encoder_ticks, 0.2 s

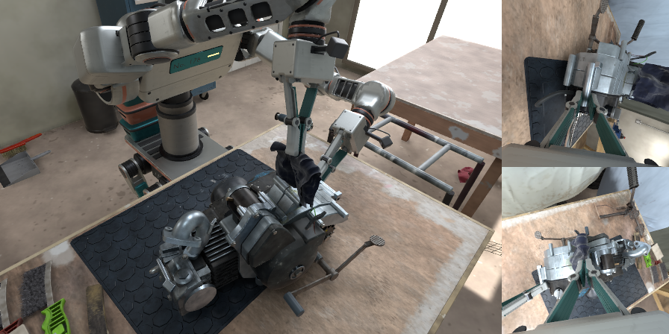R joints 144 3 -104 35 -135 129 -12, 805 -219 300, 29 -33 -90, -19 -94 29, 2. L joints 98 8 -49 54 -106 86 6, 780 -69 115, 4 -85 -52, -9 -52 85, 17. Torso joints 130. Camera 1092 -624 654, -54 55 -64, 69 72 3
3687,2085,864,2450,510,3514,1910,2,3161,2135,1489,2660,843,3023,2112,17,130

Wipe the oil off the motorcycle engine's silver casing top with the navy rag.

3701,2130,848,2526,504,3523,1919,0,3160,2137,1490,2661,845,3023,2098,0,130
